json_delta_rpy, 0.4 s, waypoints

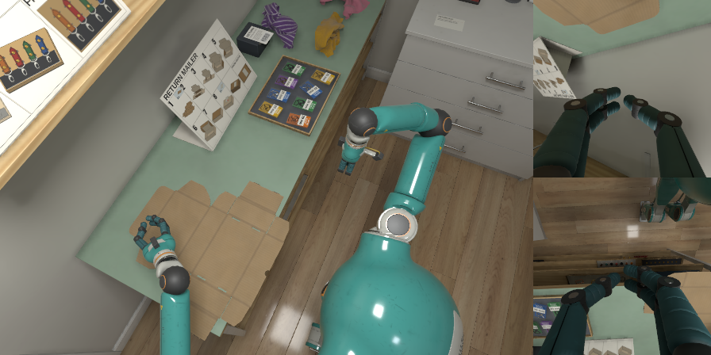R 251 -361 1071, 0 0 -100, 0 100 0, 4, tips 0 -11 145, 12 10 147, -12 10 147. L 718 66 1079, 82 -44 -36, 50 87 6, 4, tips 0 11 146, 12 -10 147, -12 -10 147. Base. Camera 218 178 2032, 23 -37 -90, -90 -43 -5

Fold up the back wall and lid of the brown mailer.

{"right": {"position": {"x": 0.0, "y": 0.1, "z": 0.0}, "thumb": {"thumb_x": 0.0, "thumb_y": 0.1, "thumb_z": 0.0}, "index": {"index_x": 0.0, "index_y": -0.1, "index_z": 0.6}, "middle": {"middle_x": 0.0, "middle_y": -0.1, "middle_z": 0.6}}, "left": {"position": {"x": -17.4, "y": 77.1, "z": -34.4}, "rotation": {"roll": -2.6, "pitch": 22.7, "yaw": 14.1}, "index": {"index_x": 0.0, "index_y": 0.1, "index_z": 0.0}, "middle": {"middle_x": 0.0, "middle_y": 0.1, "middle_z": 0.0}}, "base": {"forward": 0.0, "left": -0.1, "turn_left": 0.0}}
